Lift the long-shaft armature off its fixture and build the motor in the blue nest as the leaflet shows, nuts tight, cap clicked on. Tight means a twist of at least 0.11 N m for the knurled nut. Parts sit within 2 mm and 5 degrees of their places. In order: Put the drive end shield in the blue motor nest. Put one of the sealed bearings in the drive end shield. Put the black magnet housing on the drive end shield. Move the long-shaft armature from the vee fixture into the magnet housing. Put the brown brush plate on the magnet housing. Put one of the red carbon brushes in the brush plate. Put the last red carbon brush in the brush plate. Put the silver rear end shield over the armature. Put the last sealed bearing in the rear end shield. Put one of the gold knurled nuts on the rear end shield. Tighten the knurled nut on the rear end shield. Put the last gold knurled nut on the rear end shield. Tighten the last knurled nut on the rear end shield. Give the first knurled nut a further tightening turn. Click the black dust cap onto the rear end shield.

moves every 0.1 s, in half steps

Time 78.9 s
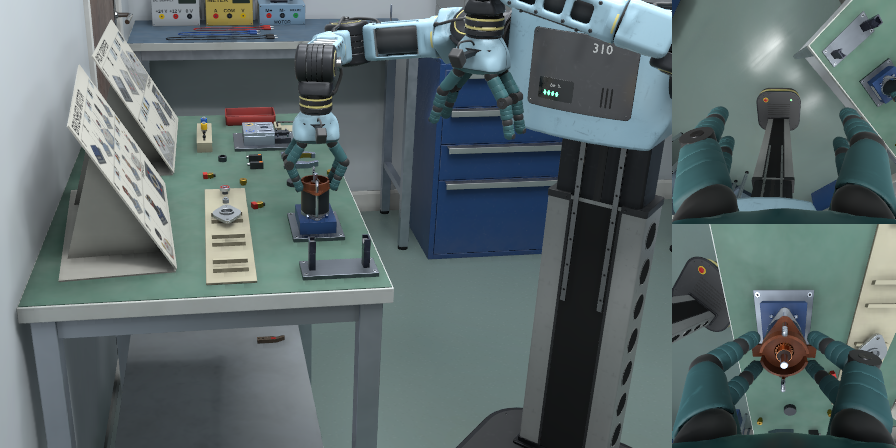C524 R493641623500600501401500485048t519468631i519532631m481532631r481468631e508591698 L557596576500600500420500560112t519566631i519434631m481434631r481566631e626560548

R503476501
R503460501
R503448501
R504450500
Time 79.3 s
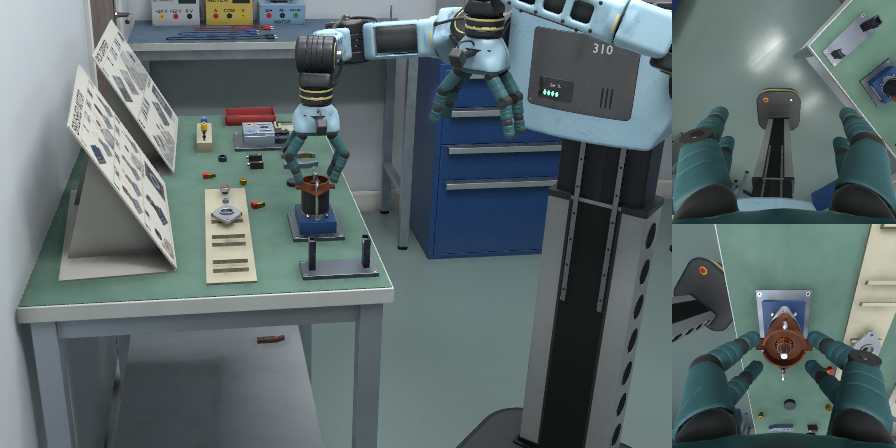C524 R493636623500600500401500485048t519468631i519532631m481532631r481468631e508591698 L557596576500600500420500560112t519566631i519434631m481434631r481566631e626560548

R503458501
R504470500
R503480501
hold
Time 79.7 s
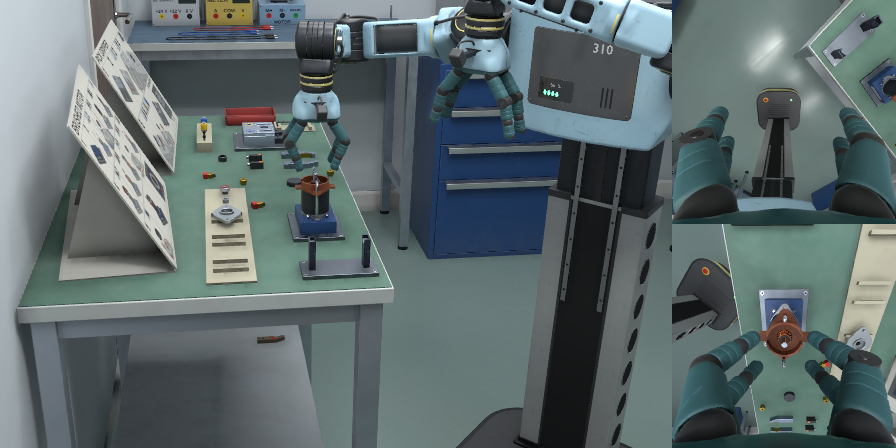C524 R493630623500600500401500485048t519468631i519532631m481532631r481468631e508590697 L557596576500600500420500560112t519566631i519434631m481434631r481566631e626560548

hold
hold
hold
hold
R499490507502514499500t500512500i500488500m500488500r500512500
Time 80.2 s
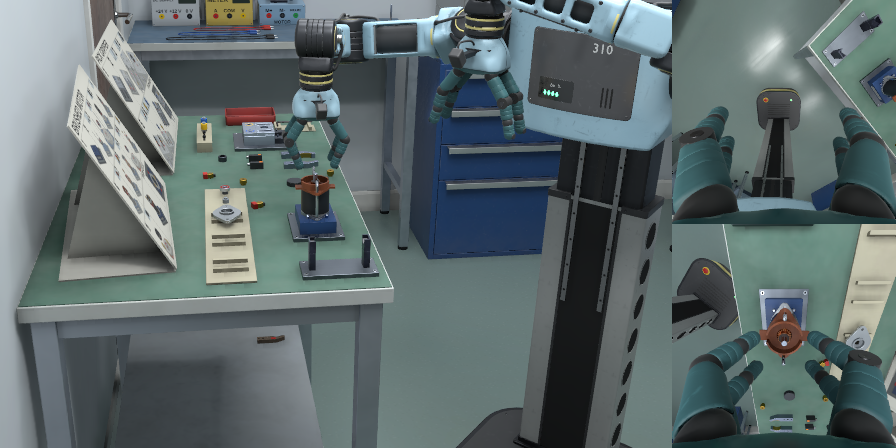C524 R493630623500600501401500485047t519468631i519532631m481532631r481468631e508590697 L557596576500600500420500560112t519566631i519434631m481434631r481566631e626560548

R492484516504534498500
R479484533506568498500t500505500i500495500m500495500r500505500
R468490548507596497500t500504498i500492498m500492498r500508498
R460494560509618496500t500502500i500497500m500497500r500503500
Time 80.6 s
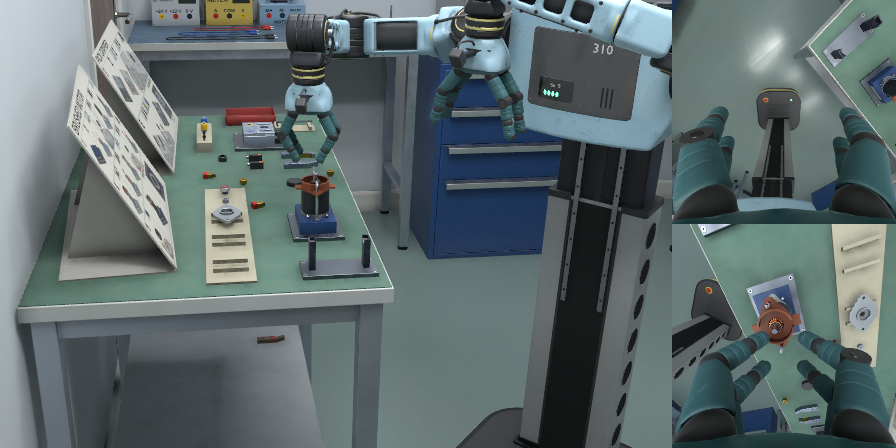C524 R489628628502600503402502520027t519478630i519521630m481522630r481478630e508589698 L557596576500600500420500560112t519566631i519434631m481434631r481566631e626560548

R456498566509628496500t500506499i500492498m500492498r500508498
R455498568509632496500t500510497i500486495m500485495r500514495
R455498568509634496500t500499501i500501501m500501501r500498501
R455498568508634494500t500497501r500496502
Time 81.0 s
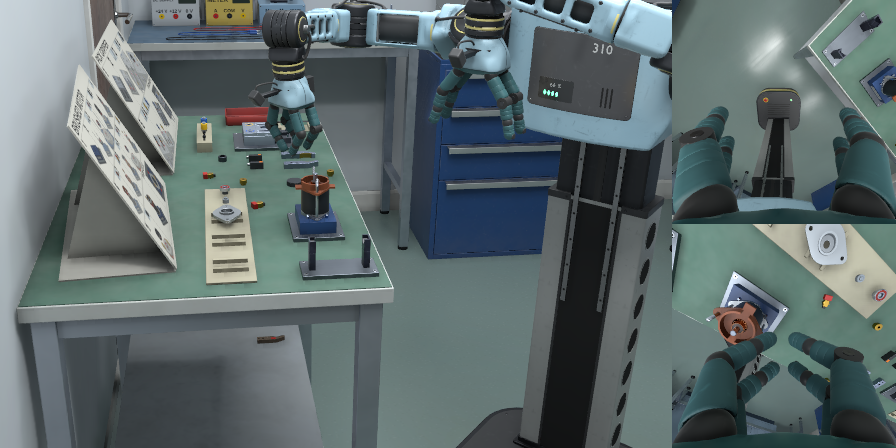C524 R482628639508600504439502579014t519483630i519514629m481514629r481485629e511583704 L557596576500600500420500560112t519566631i519434631m481434631r481566631e626560548

R455498568508634492500t500495502
R455502568505634491500
R453504569502634490500
R454508571501634491500e526458532
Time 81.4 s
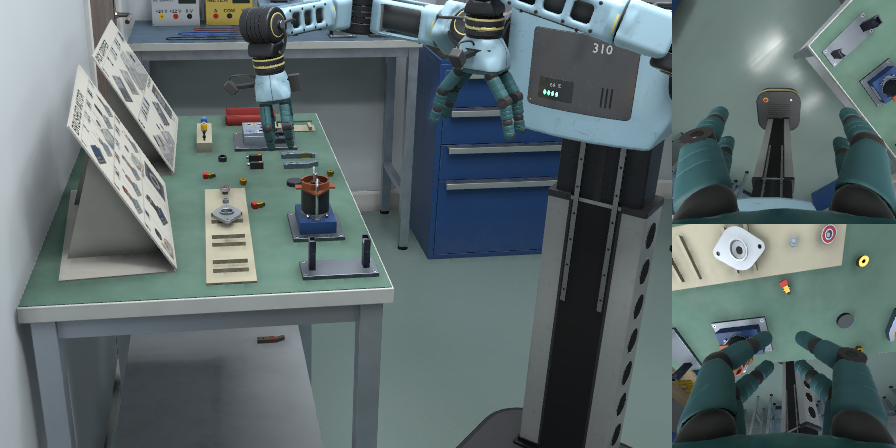C524 R474629649515599498506501600023t519480631i519520631m481520631r481480631e514576709 L557596576500600500420500560112t519566631i519434631m481434631r481566631e626560548

R455508570499634492500e528460532
R455508570497634493500
R455510570493634494500
R455510570491634495500
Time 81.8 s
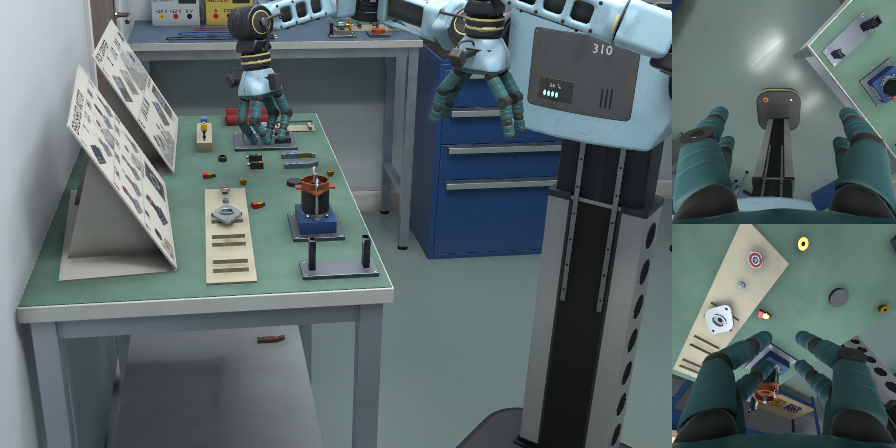C524 R467631659513598485571501571023t519480631i519520631m481520631r481480631e519570715 L557596576500600500420500560112t519566631i519434631m481434631r481566631e626560548

R456510572492634497500
R458508571492634497500
R458510571492634497500
R457510570491634499500
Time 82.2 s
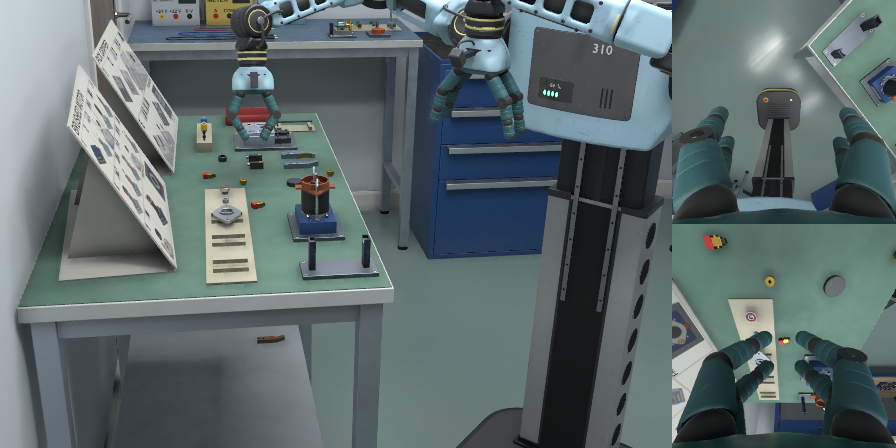C524 R460633670501597476600501506023t519480631i519520631m481520631r481480631e524563719 L557596576500600500420500560112t519566631i519434631m481434631r481566631e626560548

R457510568490634502500e530468516
R458508567492634506500
R458508567492634506500
R458510567492634508500
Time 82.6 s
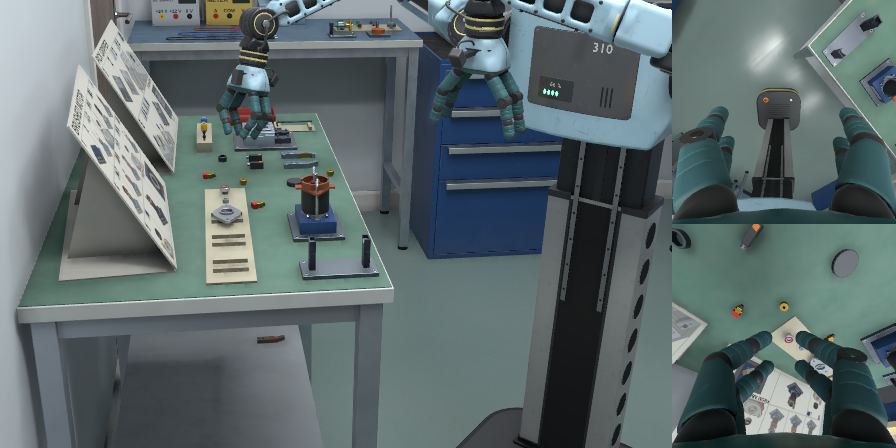C524 R452634680482596478579501439023t519480631i519520631m481520631r481480631e529557720 L557596576500600500420500560112t519566631i519434631m481434631r481566631e626560548

R454512562492630508500
R439520551492612508500
R419530535494590507500
R405538516498558505500
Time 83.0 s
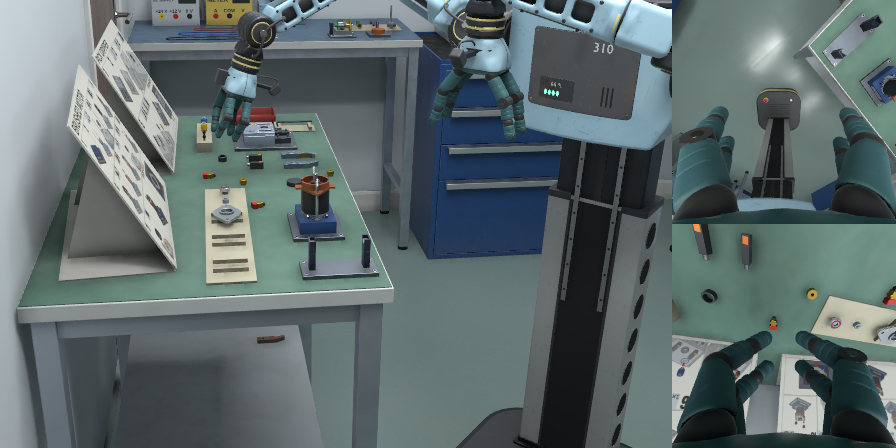C524 R441638688469594489532500405023t519480631i519520631m481520631r481480631e527553716 L558596576500600500420500560112t519566631i519434631m481434631r481566631e626560548

R400546500
R417554493
R441560494
R471554497
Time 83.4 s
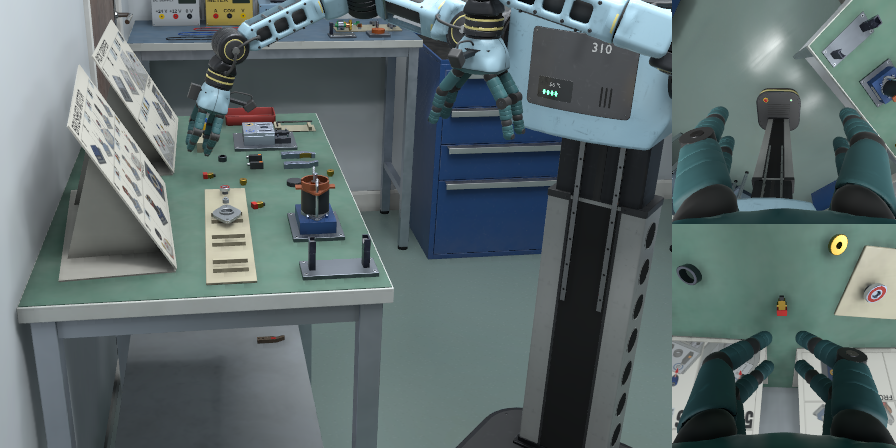C524 R428646687467594492524500403023t519480631i519520631m481520631r481480631e517566711 L557597576500600500420500560112t519566631i519434631m481434631r481566631e627560548

R489544500
R500532500
R502522499
hold
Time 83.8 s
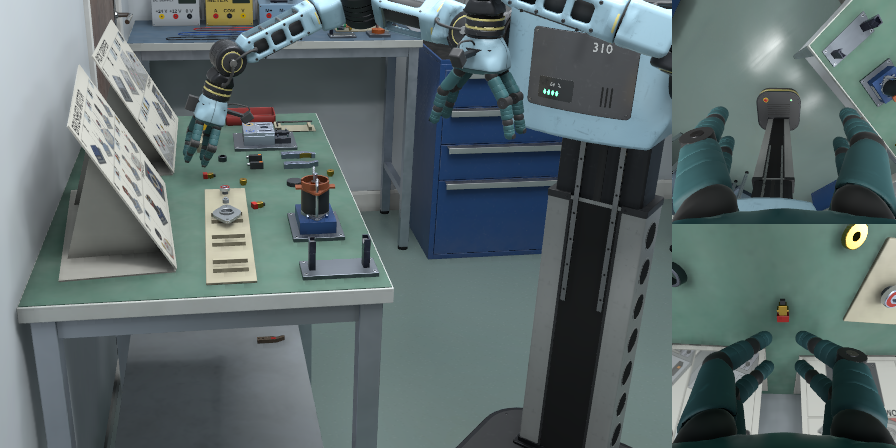C524 R427651687467594492524500403023t519480631i519520631m481520631r481480631e515571710 L557596576500600500420500560112t519566631i519434631m481434631r481566631e627560548

hold
hold
hold
hold
R504514500
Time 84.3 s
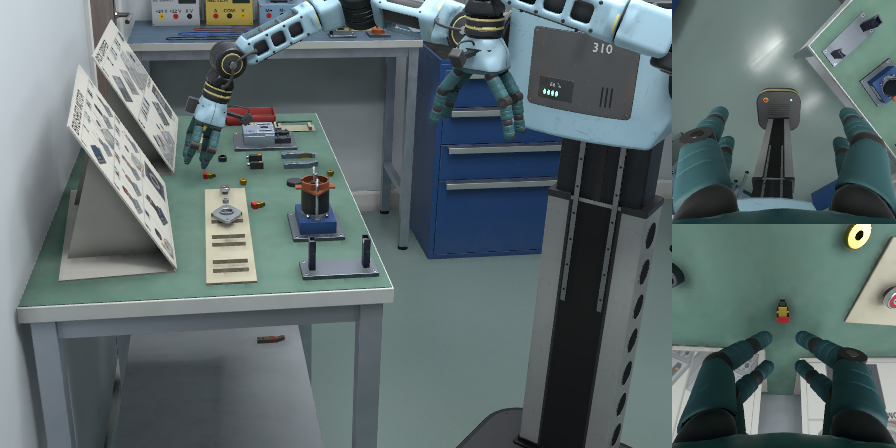C524 R427652687467594492524500403023t519480631i519520631m481520631r481480631e515572710 L557596576500600500420500560112t519566631i519434631m481434631r481566631e627560548

R503528503
R503536503
R503534503
R504528500
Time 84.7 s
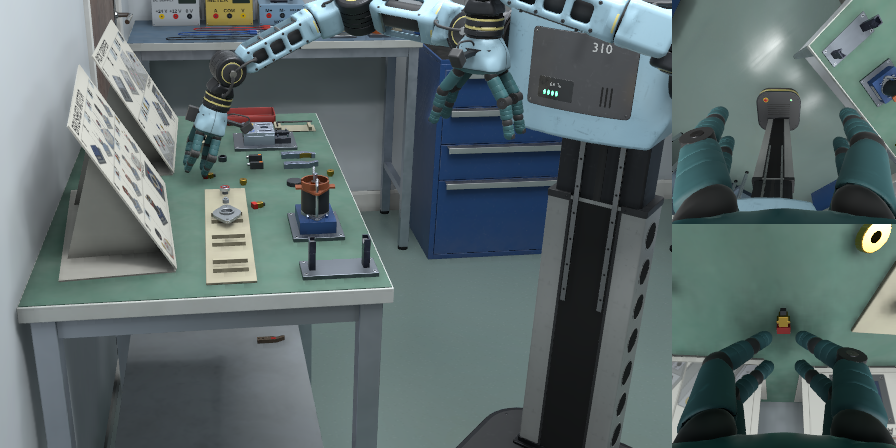C524 R427657688467594492524500403023t519480631i519520631m481520631r481480631e514575710 L557596576500600500420500560112t519566631i519434631m481434631r481566631e627560548

R504518500
hold
hold
hold
Rt500504500i500495500m500495500r500504500
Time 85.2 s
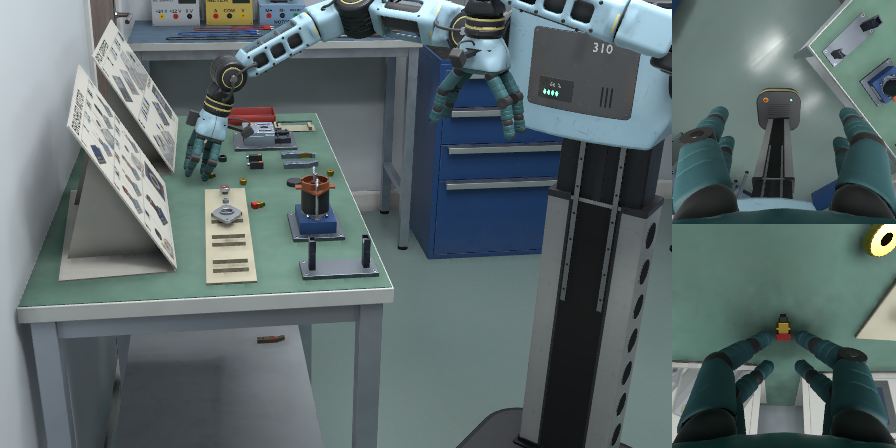C524 R427659688467594492524500403023t519480631i519520631m481520631r481480631e514576709 L557596576500600500420500560112t519566631i519434631m481434631r481566631e627560548

hold
Rt500504500m500495500r500504500
R503500501t500504500i500495500m500495500r500504500
Rt500502500i500498500m500498500r500502500
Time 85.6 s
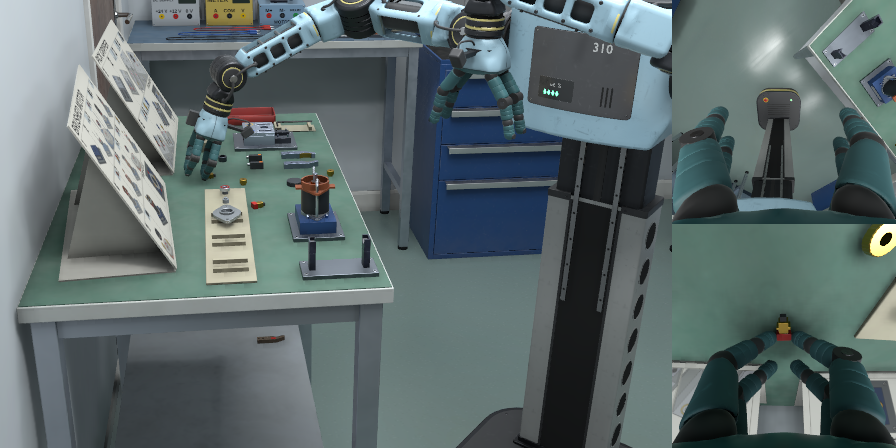C524 R427659687467594492524500403013t519485631i519515631m481514631r481485631e514576709 L557596576500600500420500560112t519566631i519434631m481434631r481566631e627560548

Rt500504498i500492497m500492497r500507497
Rt500510495i500483492m500483492r500516493
Rt500516493i500474487m500476487r500523488
R504496500t500510496i500483493m500488494r500512495
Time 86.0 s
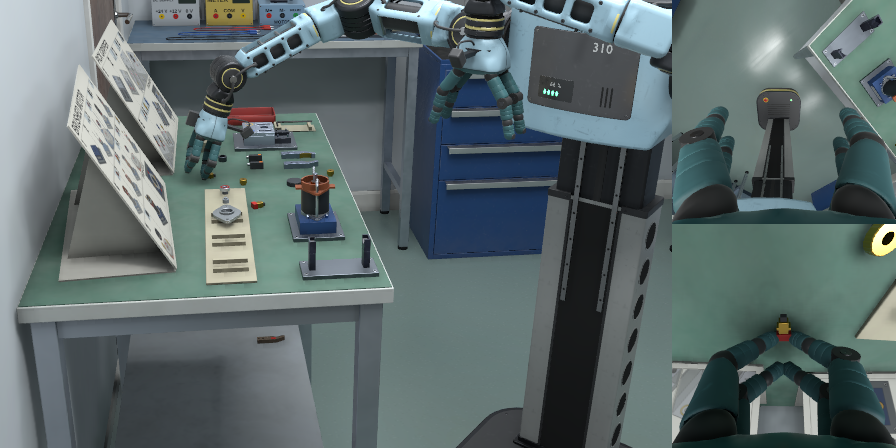C524 R427659688467594492524500403009t519487630i519513630m481505627r481494627e514576709 L557596576500600500420500560112t519566631i519434631m481434631r481566631e626560548

R504484500t500505499i500490497m500498500r500502500
R504470500
R503460501m500498499r500503499
R503458501
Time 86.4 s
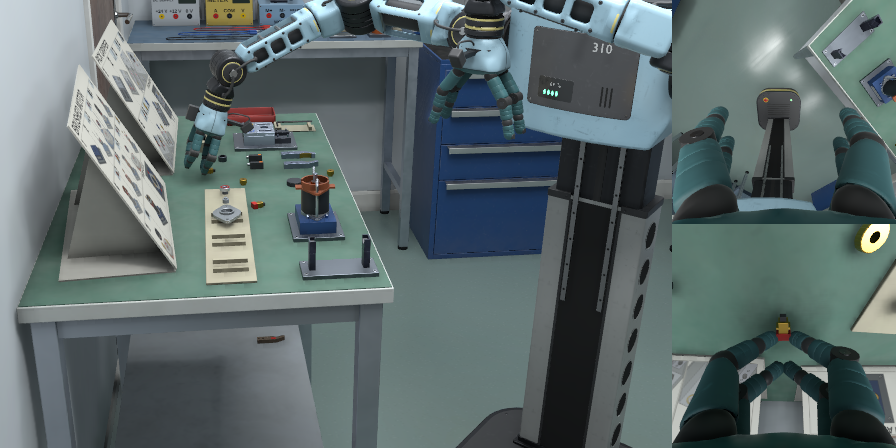C524 R427656688467594492524500403010t519486630i519513631m481506628r481493628e514574710 L557596576500600500420500560112t519566631i519434631m481434631r481566631e627560548

R504466500
R504476500i500492497m500498499r500502499
R503484501t500505498
hold
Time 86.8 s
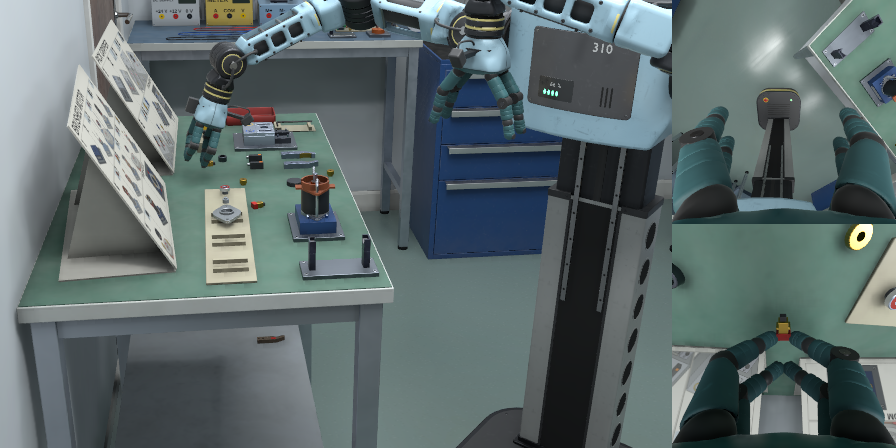C524 R427652688467594492524500403010t519486630i519513631m481506628r481493628e515572710 L557596576500600500420500560112t519566631i519434631m481434631r481566631e627560548

hold
hold
R504498500
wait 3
R504480500
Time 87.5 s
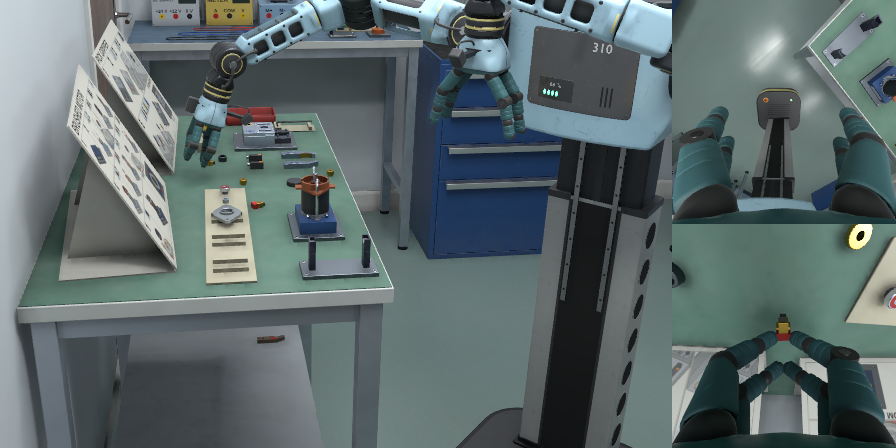C524 R427652688467594492524500403010t519486630i519513631m481506628r481493628e515572710 L557596576500600500420500560112t519566631i519434631m481434631r481566631e627560548

R509462501
R534444503e526446515
R564436508e542418524
R597434505t500506498i500490496m500497499r500503499
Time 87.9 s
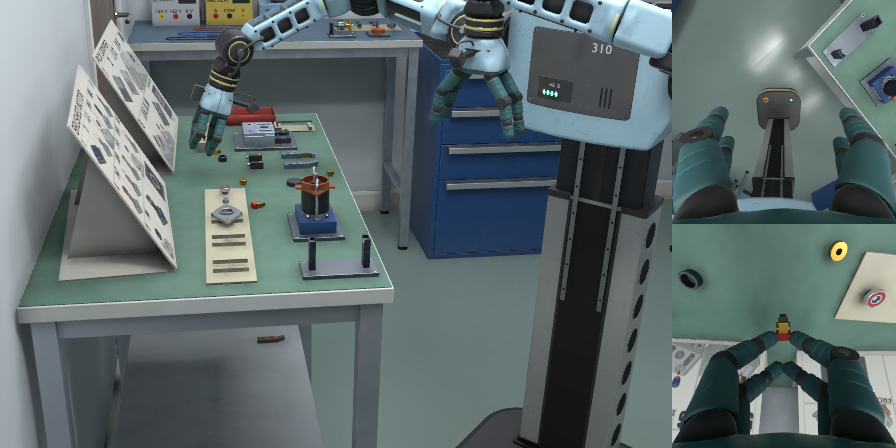C524 R432644688466594492524501403010t519486630i519513631m481506628r481493628e518564712 L557597576500600500420500560112t519566631i519434631m481434631r481566631e627560548

R619440494t500508497i500488495m500494497r500506497
R620448455498502496500t500509496i500486493m500492496r500508496
R611454413498506496500t500510495i500484492m500490495r500509495
R599460377498506494500t500512495i500482491m500489494r500511494
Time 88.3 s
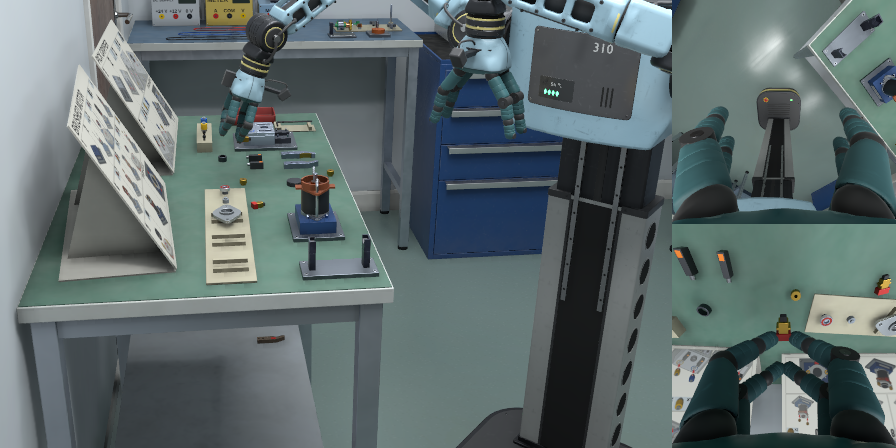C524 R449636681466594493522501402009t519487630i519513630m481505628r481494628e528548713 L558596576500600500420500560112t519566631i519434631m481434631r481566631e626560548

R592462356498506496500t500514494i500478489m500485492r500514492
R588464347498506496500i500477488m500485491r500515492
R587464345498508496500t500515494m500484491r500516492
R587464343498508496500
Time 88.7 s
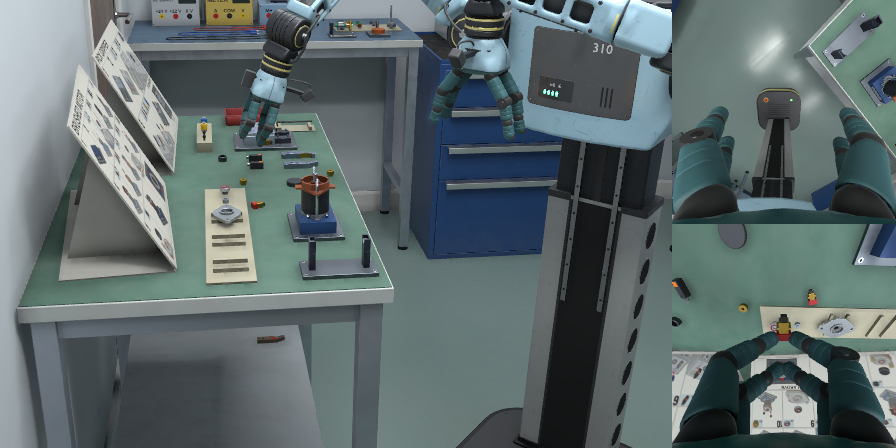C524 R462630658467594494518500402009t519487630i519513630m481505628r481494628e529538705 L557597576500600500420500560112t519566631i519434631m481434631r481566631e626560548

R588468342498506496500e480478435
R588478340498506496500e466498438
R586488346498506496500e460504430
R574506365498506496500t500514494m500486492r500514492e457510427
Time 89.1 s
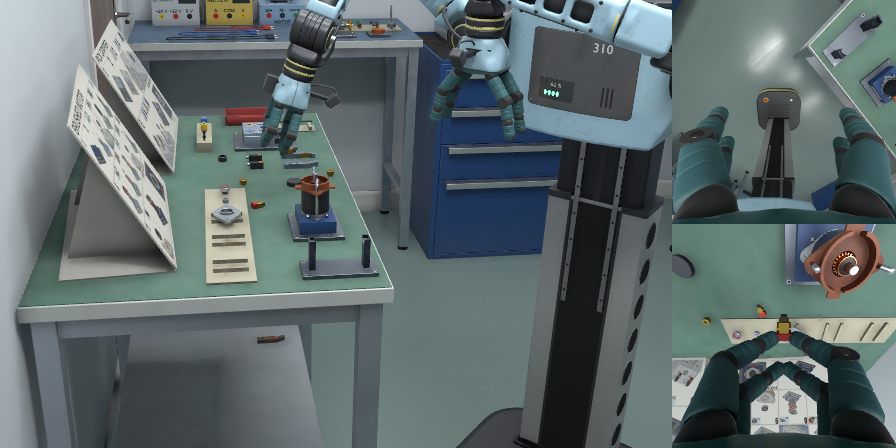C524 R474627634468595496514501401009t519488630i519513630m481505628r481494628e525534694 L557596576500600500420500560112t519566631i519434631m481434631r481566631e626560548

R561522390497506497500e462512425
R542534429t500513494i500478489e477502429
R525536461e493492436
R513530484e503486449
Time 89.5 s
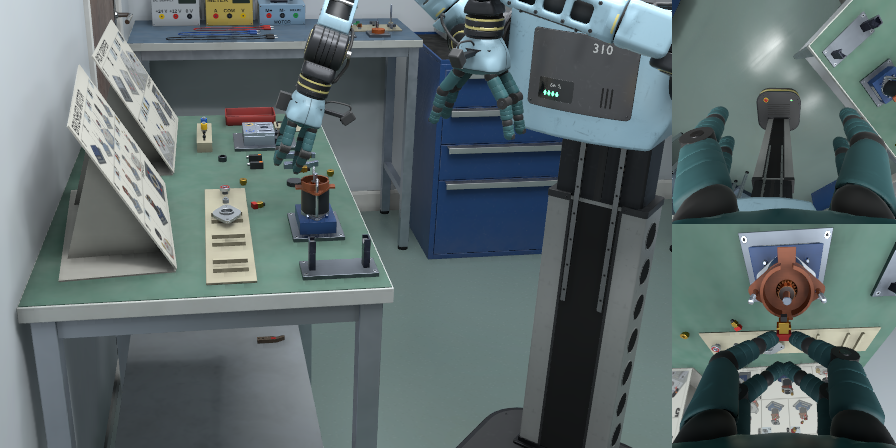C524 R480632623469595497511500401009t519487630i519513630m481505628r481494628e522534683 L557596576500600500420500560112t519566631i519434631m481434631r481566631e626560548

R507520495e504488462
hold
Rt500509497i500484493m500492496r500507496
Rt500505498i500490496m500498499r500502499
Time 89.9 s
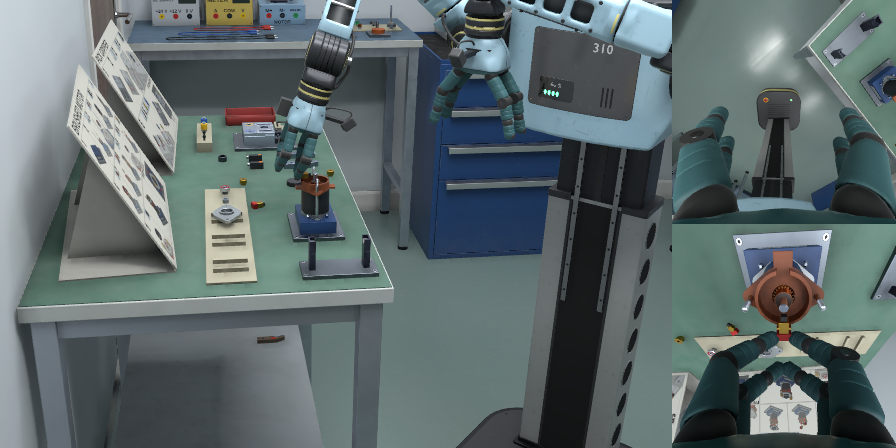C524 R481634622469595496512499401009t519487630i519513630m481505628r481493628e523532678 L557596576500600500420500560112t519566631i519434631m481434631r481566631e626560548

hold
Rt500505498
Rt500506498
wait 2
R502502499
R502506499e499500483
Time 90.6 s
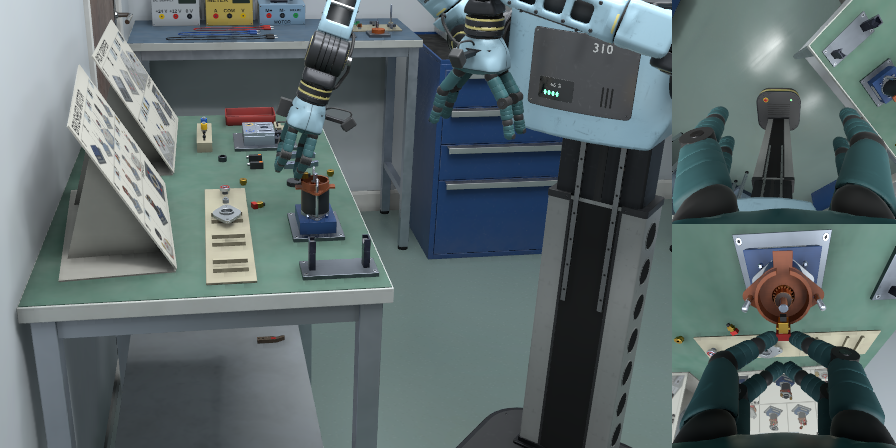C524 R480634622469595496512499401010t519486630i519513630m481506628r481493628e522532678 L557596576500600500420500560112t519566631i519434631m481434631r481566631e626560548

R502508499e502498480
R504506498e502496480
hold
hold
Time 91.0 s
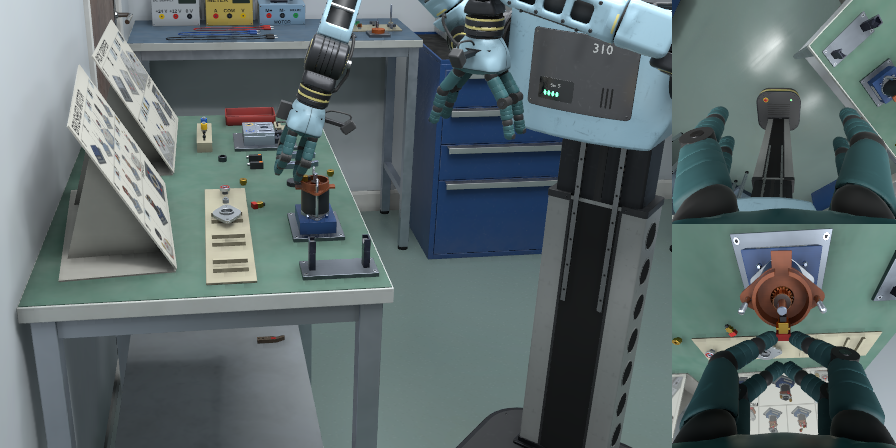C524 R480635622469595496512499401010t519486630i519513630m481506628r481493628e523532676 L557596576500600500420500560112t519566631i519434631m481434631r481566631e626560548

R503500501
hold
hold
hold
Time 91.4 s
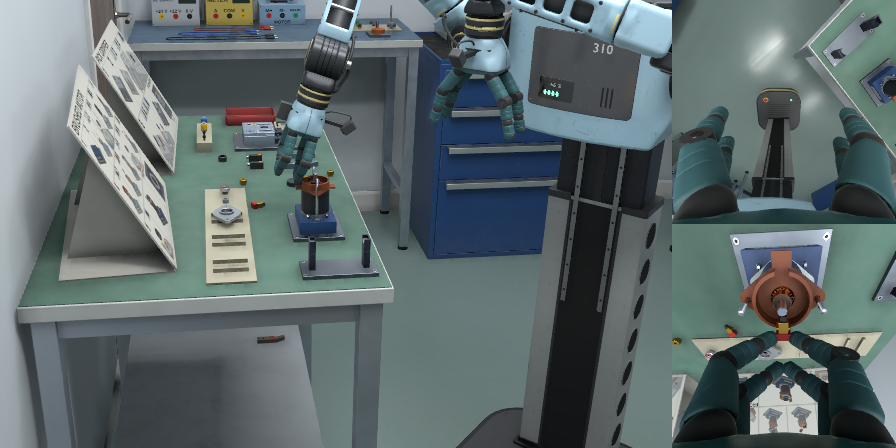C524 R480636622469595496512499401010t519486630i519513630m481506628r481493628e523532675 L557596576500600500420500560112t519566631i519434631m481434631r481566631e626560548

R503504501e501498487
R503510501e503496477
R503512501e503498475
R503512501
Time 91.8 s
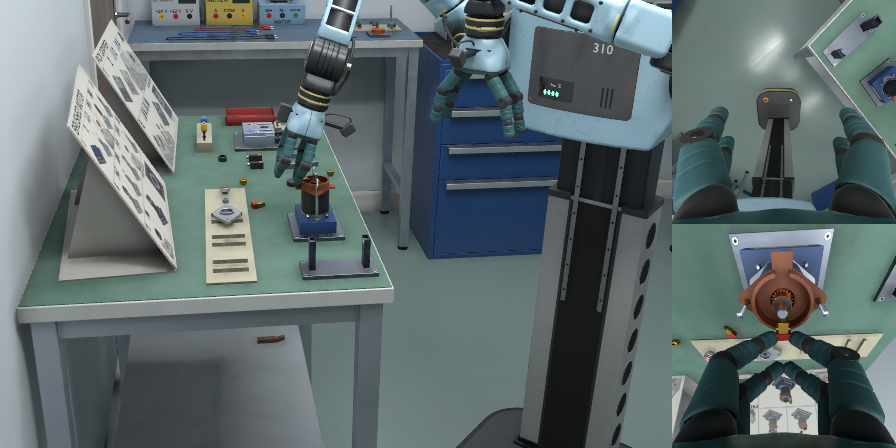C524 R480637622469595495512499401010t519486630i519513630m481506628r481493628e524531673 L557596576500600500420500560112t519566631i519434631m481434631r481566631e626560548

hold
hold
hold
hold
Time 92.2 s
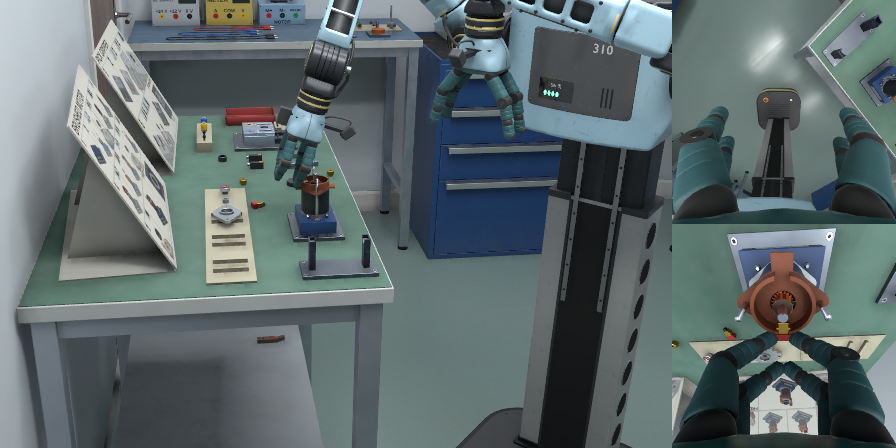C524 R480638622469595496512499401010t519486630i519513630m481506628r481493628e524531672 L557596576500600500420500560112t519566631i519434631m481434631r481566631e626560548

hold
hold
Rt500503499i500495498m500498499r500502499
Rt500501500i500501500m500499500r500499500
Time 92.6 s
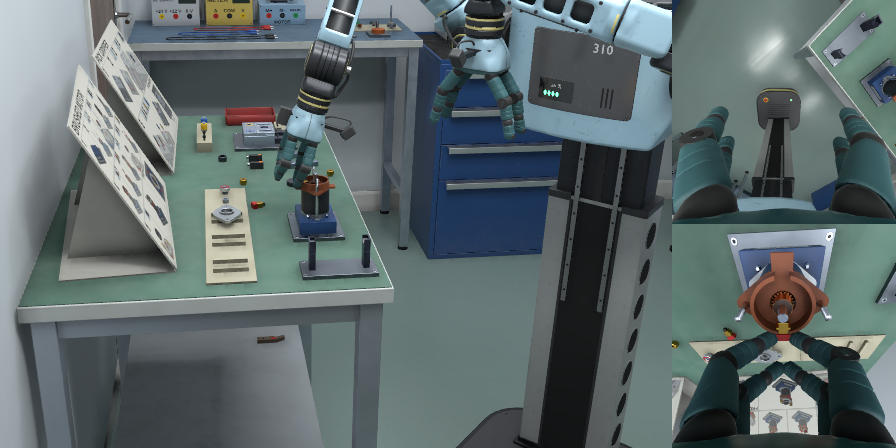C524 R480638622469595496512499401011t519486630i519513630m481506628r481493628e524531672 L557596576500600500420500560112t519566631i519434631m481434631r481566631e626560548

Rt500498500i500502500m500502500r500498500
Rt500496500i500504500m500504500r500496500
Rt500493500i500506500m500510501r500492501
Rm500511502r500491502
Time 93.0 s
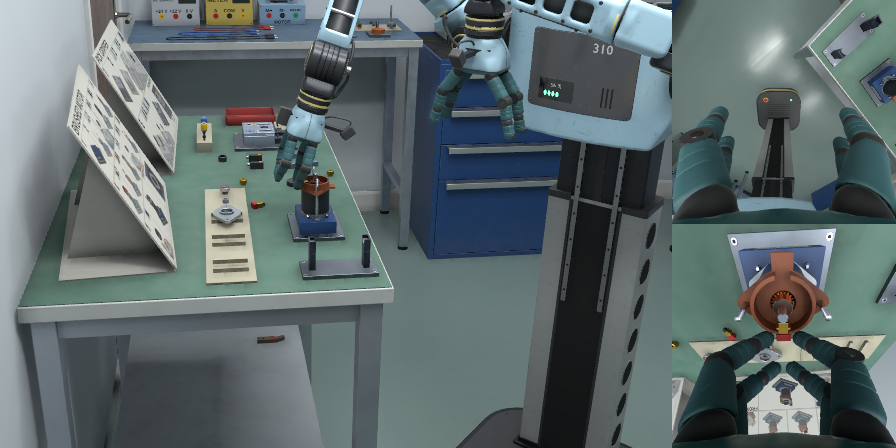C524 R480638622469595496512499401021t519481630i519518631m481512629r481487629e524531672 L557596576500600500420500560112t519566631i519434631m481434631r481566631e626560548

Rm500510502r500491502
Rt500499501m500507502r500494502
R504492500r500496501
R504484500e498502512
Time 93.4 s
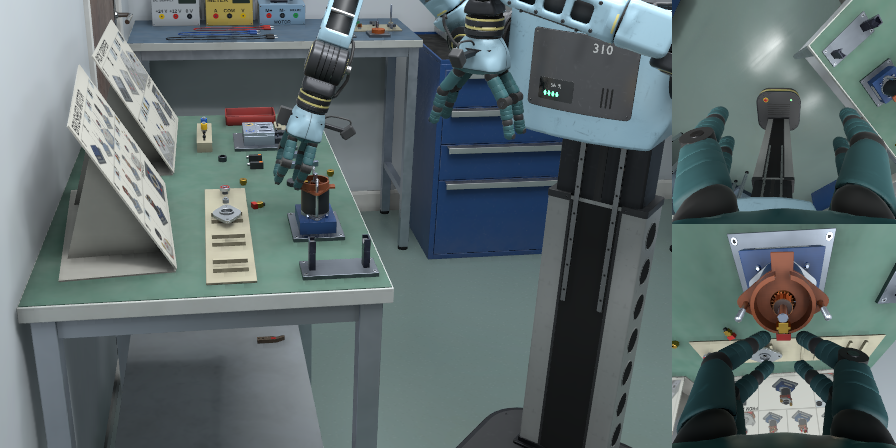C524 R480638622469595496512499401025t519479631i519521631m481520631r481480631e524531672 L557596576500600500420500560112t519566631i519434631m481434631r481566631e626560548

R504470500e496504528
R504458500e494508544
R503454501m500501500e494510548
R503458501e493512542
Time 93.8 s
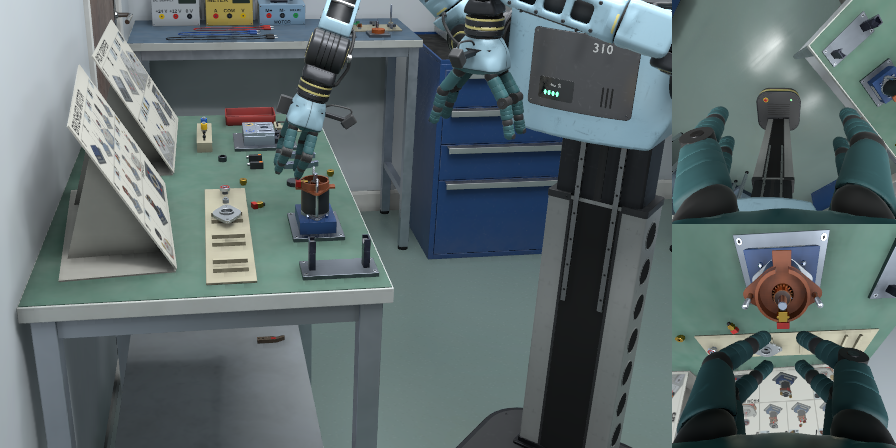C524 R481632622469595495512499401025t519479631i519521631m481521631r481480631e523531678 L557596576500600500420500560112t519566631i519434631m481434631r481566631e626560548

R502468499e494514533
R502478499e493514525
R502486499e492512516
Re493508509
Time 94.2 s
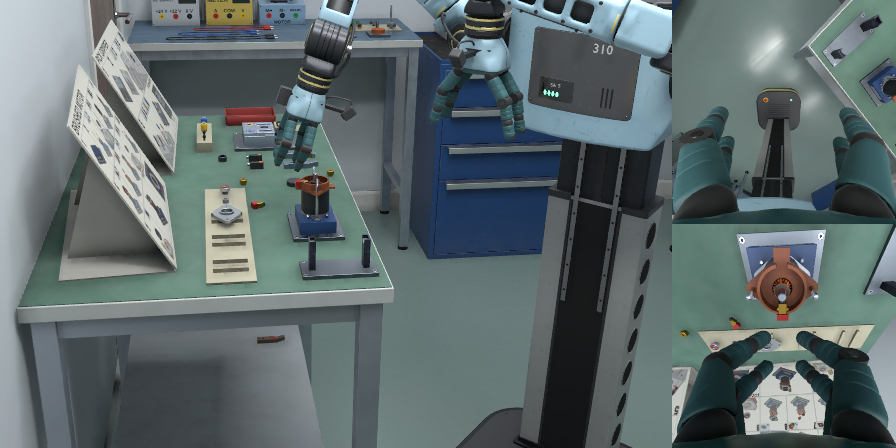C524 R480629622469595495512499401025t519479631i519521631m481521631r481480631e523533683 L557596576500600500420500560112t519566631i519434631m481434631r481566631e626560548

hold
hold
hold
hold
R494496511502480499500t500501499i500499500m500499500e487528536
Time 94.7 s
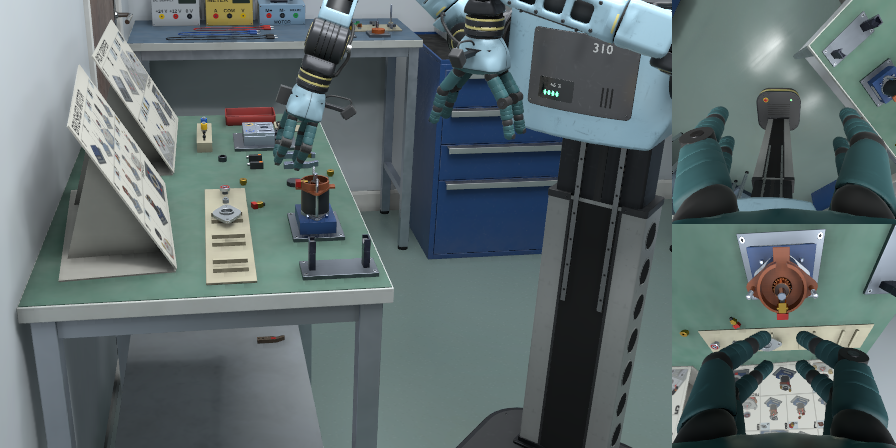C524 R480628622469595495512499401025t519479631i519521631m481521631r481480631e522534684 L557596576500600500420500560112t519566631i519434631m481434631r481566631e626560548

R481494523501462497500e481546564
R460494545501464493500t500501500e480554573
R440500564504478490500e483552563
R425522581505480487500e478560552
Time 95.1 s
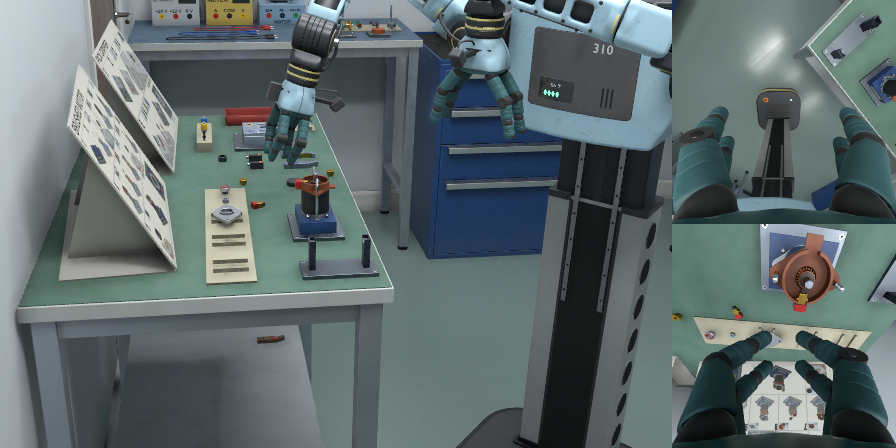C524 R475628627473596492528499404023t519480631i519520631m481520631r481480631e520541694 L557596576500600500420500560112t519566631i519434631m481434631r481566631e626560548

R419548586507472486500
R423580580505468487500
R436604570506470489500
R451606555506476493500
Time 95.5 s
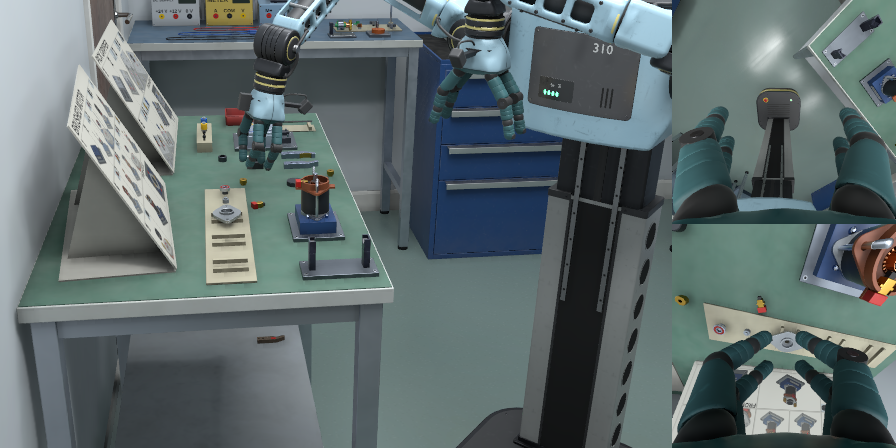C524 R463638639482598491542499409023t519480631i519520631m481520631r481480631e515552700 L557596576500600500420500560112t519566631i519434631m481434631r481566631e626560548

R465592541505482496500
R480568525502488499500
R492546516
R499528509
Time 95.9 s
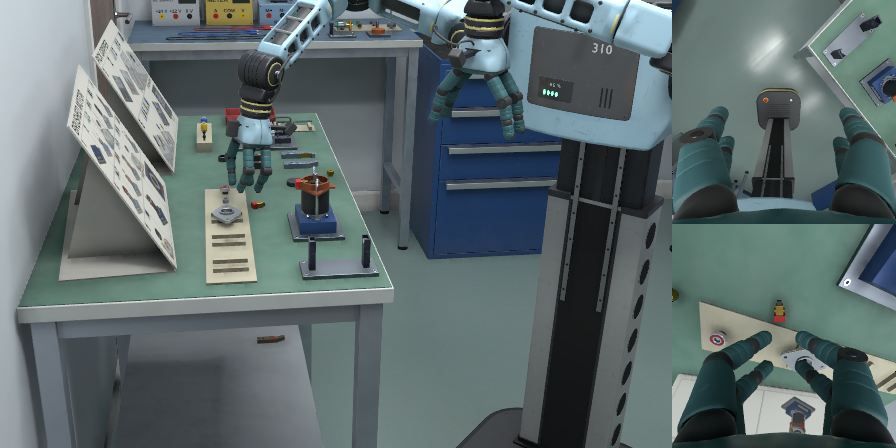C524 R458650644485598491549499413023t519480631i519520631m481520631r481480631e512561700 L557596576500600500420500560112t519566631i519434631m481434631r481566631e627560548

R502516506
hold
hold
hold
